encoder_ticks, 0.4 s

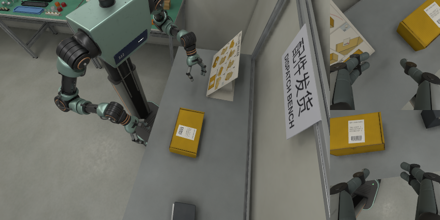R joints -28 28 138 25 -76 92, 370 -249 213, 47 16 -87, 34 -94 0, 66, tips 0 -42 146, 12 40 147, -12 41 147. L joints -28 29 138 25 -76 92, 370 250 213, 47 -16 -87, -34 -94 0, 65, tips 0 41 146, 12 -41 147, -12 -41 146. Torso joints 871. Base. Camera 716 -375 1076, -36 31 -88, 77 64 -9
1733,2372,3621,2330,1184,3093,66,0,-42,146,12,40,147,-12,41,147,1734,2377,3620,2334,1183,3095,65,0,41,146,12,-41,147,-12,-41,146,871,0,0,2048

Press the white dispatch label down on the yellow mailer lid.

done
